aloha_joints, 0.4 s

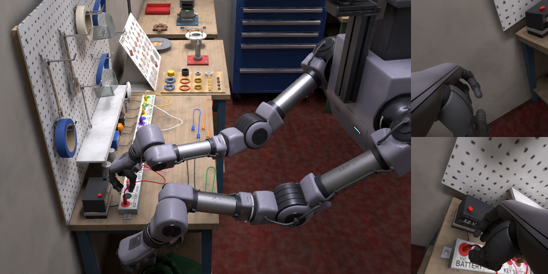R joints 52 -16 42 -34 -69 44, 721 -147 104, -4 1 -100, 88 -48 -4, 22, tips 15 28 124, 22 65 125, 5 66 125, -11 40 66, -27 37 59. L joints 44 -9 61 1 -71 -5, 700 152 89, -5 -8 -100, -98 18 4, 10, tips 15 -29 109, 22 -64 109, 5 -43 74, -11 -40 66, -27 -38 59. Torso joints 523. Base. Camera 674 916 1000, -16 -81 -56, -98 20 0
[0.769, -0.162, 1.058, 0.013, -1.232, -0.079, 0.10, 0.015, -0.029, 0.109, 0.022, -0.064, 0.109, 0.005, -0.043, 0.074, -0.011, -0.040, 0.066, -0.027, -0.038, 0.059, 0.899, -0.284, 0.730, -0.593, -1.201, 0.770, 0.23, 0.015, 0.028, 0.124, 0.022, 0.065, 0.125, 0.005, 0.066, 0.125, -0.011, 0.040, 0.066, -0.027, 0.037, 0.059, 0.523, 0.000, 0.000, 0.000]

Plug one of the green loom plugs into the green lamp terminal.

[0.754, -0.161, 1.067, -0.023, -1.197, -0.152, 0.11, 0.015, -0.029, 0.108, 0.023, -0.064, 0.109, 0.005, -0.043, 0.074, -0.011, -0.040, 0.066, -0.027, -0.038, 0.059, 0.915, -0.207, 0.935, -0.038, -1.373, 0.425, 0.23, 0.015, 0.028, 0.124, 0.022, 0.065, 0.125, 0.005, 0.066, 0.125, -0.012, 0.040, 0.066, -0.027, 0.037, 0.059, 0.523, 0.000, 0.000, 0.000]
